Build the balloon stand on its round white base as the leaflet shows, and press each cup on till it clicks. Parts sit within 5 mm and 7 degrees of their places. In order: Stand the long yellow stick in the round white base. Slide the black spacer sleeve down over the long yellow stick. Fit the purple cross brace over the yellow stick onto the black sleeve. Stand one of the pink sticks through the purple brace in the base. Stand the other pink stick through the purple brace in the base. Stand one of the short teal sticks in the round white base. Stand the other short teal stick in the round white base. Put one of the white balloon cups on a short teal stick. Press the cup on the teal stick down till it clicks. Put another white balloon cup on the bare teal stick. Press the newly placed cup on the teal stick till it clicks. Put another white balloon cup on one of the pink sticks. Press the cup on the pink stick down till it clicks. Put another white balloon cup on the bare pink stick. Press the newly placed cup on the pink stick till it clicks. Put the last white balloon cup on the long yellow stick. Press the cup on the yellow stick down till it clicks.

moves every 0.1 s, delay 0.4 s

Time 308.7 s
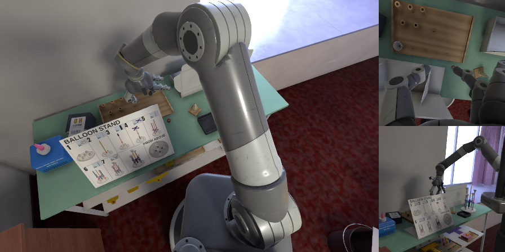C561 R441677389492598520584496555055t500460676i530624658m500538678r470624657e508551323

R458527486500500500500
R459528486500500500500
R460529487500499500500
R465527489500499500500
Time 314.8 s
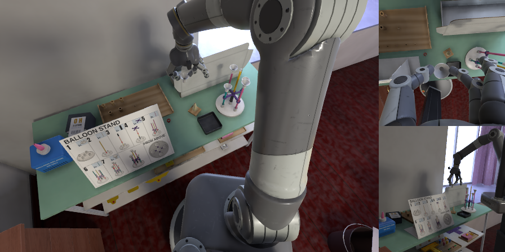C561 R496649400498598518595496532034t500469676i530595676m500527677r470594676e535534310

R552492513500504500500
R552495512500504500500
R552498512500504499500
R552501513500505499500
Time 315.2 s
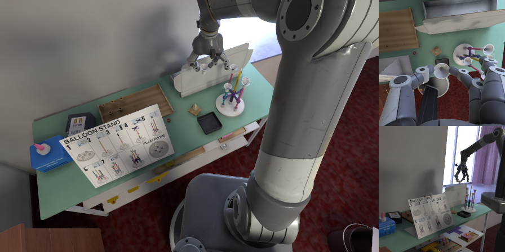C561 R518641405499598518596496527034t500469676i530595676m500527677r470594676e542531307

R550503512500504500500e519507509
R544505511500503500500e519508509
R536508509500503499500
R523509506
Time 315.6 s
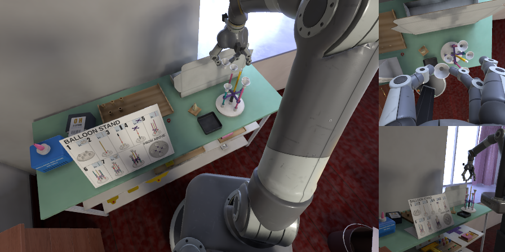C561 R541639411500598518598496521034t500469676i530595676m500527677r470594676e549532307

R512509503501501500500
R506505501
R503502500
hold
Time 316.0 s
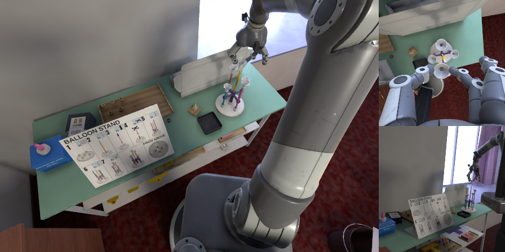C561 R559642415501599517599496516034t500469676i530595676m500527677r470594676e556536312

hold
hold
hold
hold
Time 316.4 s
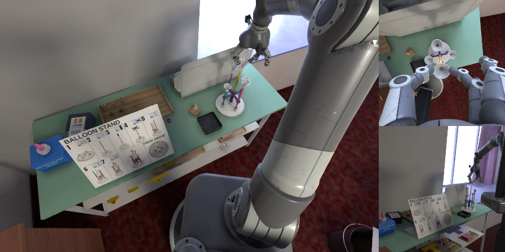C561 R562644416501598518599496516034t500469676i530595676m500527677r470594676e558537313

R499502502
R499503504499500500500
R499504505
R499504504
R499504502500500499500
R500505500
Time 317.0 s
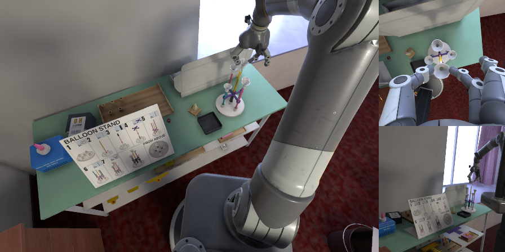C561 R562644416501598518599496515034t500469676i530595676m500527677r470594676e558537313

R500506500
R500505500
R500505500
R500505500
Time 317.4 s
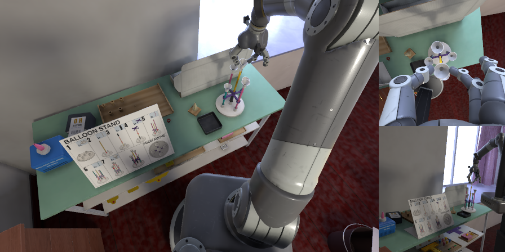C561 R561646418502599517599495515034t500469676i530595676m500527677r470594676e558539315

R500505500
R500504500
R500503500
hold
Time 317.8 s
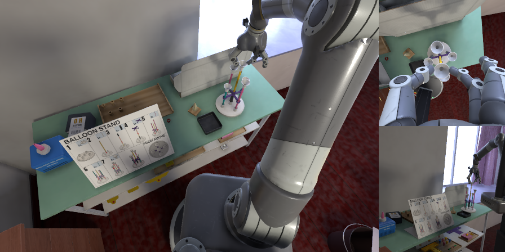C561 R561649418502599517599495515034t500469676i530595676m500527677r470594676e558539316

hold
R500499500t500507498m500491498
R500498500t500503499m500496499
Rt500499500m500501500
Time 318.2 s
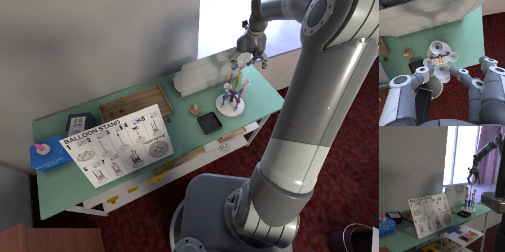C561 R561651418502599517599495515034t500469676i530595676m500527677r470594676e558540317

R501498500t500498500m500501500
R502490500500500502500t500497500m500502500
R502482500499500504500t500497500m500502500
R502486500
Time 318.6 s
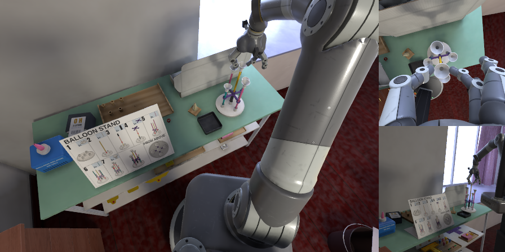C561 R561650418502599517599495515035t500469676i530595676m500528678r470594676e558540317

R501496500500500501500i500510495m500502500r500510495
Ri500517491m500502500r500519489
Ri500520488r500520488
Ri500516489r500518488
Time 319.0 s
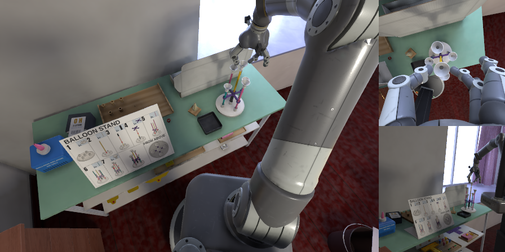C561 R562645418499599516599498515041t500466676i530595676m500530678r470594676e559539316

Ri500512490r500511492
Rt500504500i500509492m500496500r500508493
Ri500506495m500495500r500505496
Rt500504500m500495500
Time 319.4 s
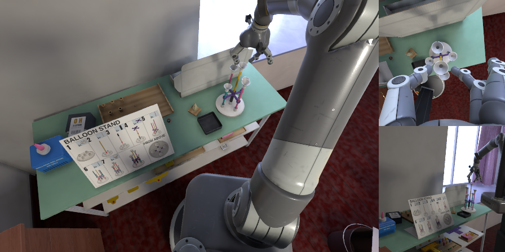C561 R562645418499599516599499515044t500465676i530613666m500532678r470614666e559539315

Rt500504500m500495500
Rt500504500m500495500
Rt500504500m500495500
Rt500504500m500495500
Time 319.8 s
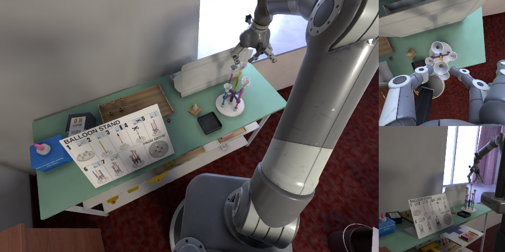C561 R562645418499599516599499515037t500468676i530625657m500529678r470625657e559539315

Rt500504500m500495500
Rt500504500m500495500
Rt500504500m500495500
Rt500504500m500495500
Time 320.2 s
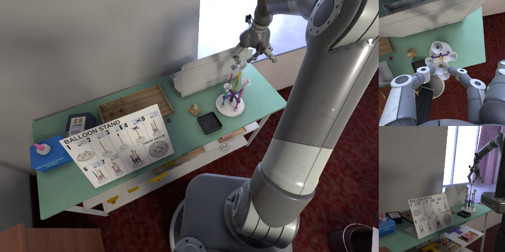C561 R562645418499599516599499515027t500473676i530625657m500523678r470625657e559539315

Rt500504500m500495500
Rt500504500m500495500
Rt500504500m500495500
Rt500504500m500495500
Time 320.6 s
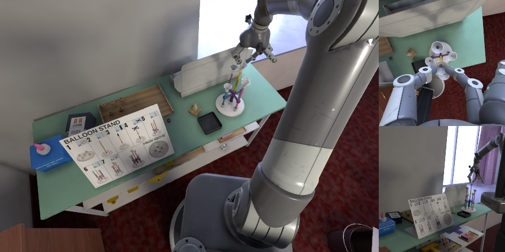C561 R562645418499599516599499515017t500477676i530625657m500517678r470625657e559539315

Rt500504500m500495500
Rt500504500m500496500
Rt500504500
Rt500504500
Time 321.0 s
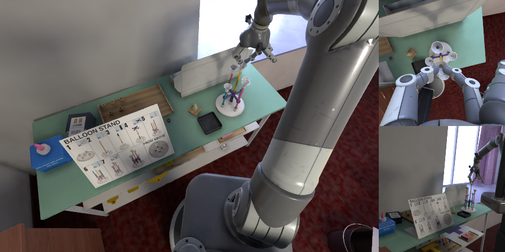C561 R562645418499599516599499515006t500482676i530625657m500511678r470625657e559539315

R500501500t500504500
R500502500t500505500
R500504500t500502499m500495498
R500507500t500503499i500495504m500494498r500497503
R500509500i500493506m500494497r500495505
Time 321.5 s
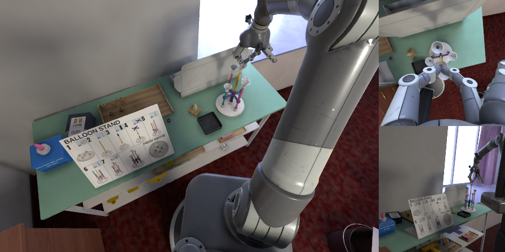C561 R562645418499599516599499515000t500486676i530625657m500507678r470625657e559539315

R500510500i500493506r500494505
R500510499t500507497i500493506m500489495
R500513499499500501500t500516492i500494504m500475486r500498502
R500515500t500525486i500495504m500462475r500498501
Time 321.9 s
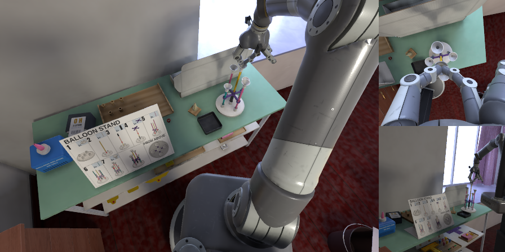C561 R562647418499599516599499515000t500488676i530624658m500507679r470624657e559539316

R500514500499500500500t500526486i500494504m500461475r500496503
R500514499t500525486i500492505r500494504
Ri500495503r500492505
Ri500494503
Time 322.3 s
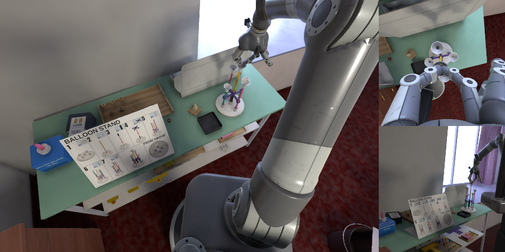C561 R562649418498599517599499515000t500489675i530615665m500506677r470616665e560540317

Ri500494504r500494504
R499513499i500494503m500462475r500494504
R499503500t500518490i500500499m500470481r500498501
R500488500500500500500t500498498i500512492m500495495r500510493
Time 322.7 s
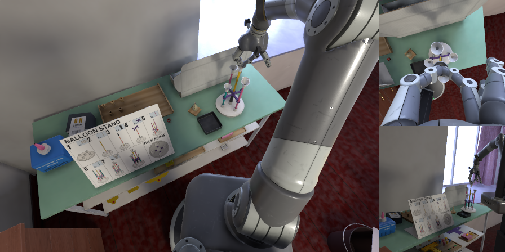C561 R562649419499598517599499515000t500490674i530607670m500505676r470609669e560540318

R501477500t500480501i500520487m500521501r500520485
R501471497t500478502i500516489m500528502r500518486
R501470498t500480502i500512490r500512490
R501467500t500488501
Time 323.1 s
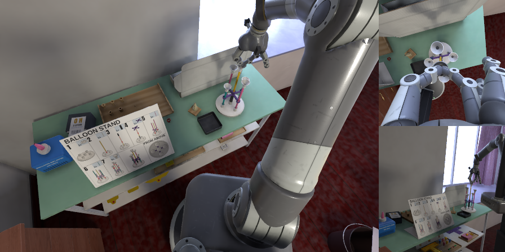C561 R562649418498599517599499515000t500490674i530601674m500506677r470602673e559540317

R500468499m500504500
R500473499
R500484499
hold
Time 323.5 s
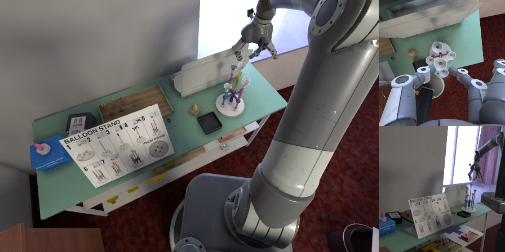C561 R562638418499598518599499515036t500470676i530621660m500529678r470622659e558536313

R500500501
hold
hold
hold
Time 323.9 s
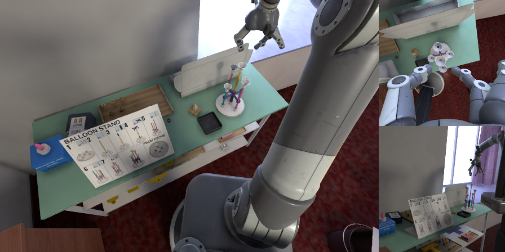C561 R562626417499598518599499515045t500464676i530625656m500533678r470624657e557534310

hold
hold
hold
hold
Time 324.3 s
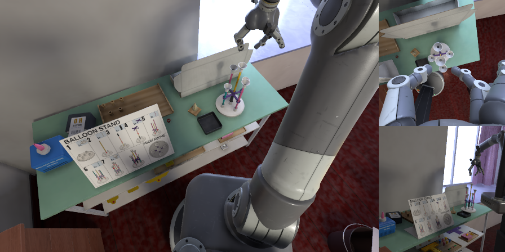C561 R562626417499598517599499515046t500464676i530625656m500533678r470624657e557534310

hold
hold
hold
hold
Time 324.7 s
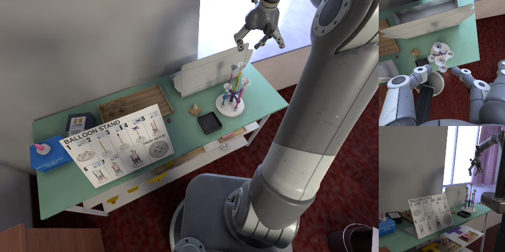C561 R562626417499598517599499515046t500464676i530625656m500533678r470624657e557534310

hold
hold
hold
hold
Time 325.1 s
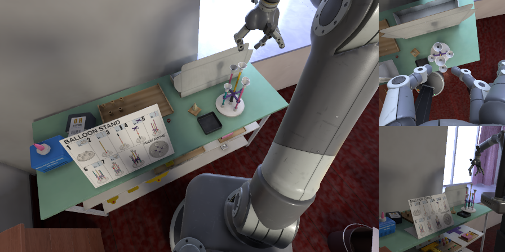C561 R562626417499598517599499515046t500464676i530625656m500533678r470624657e557534310

done
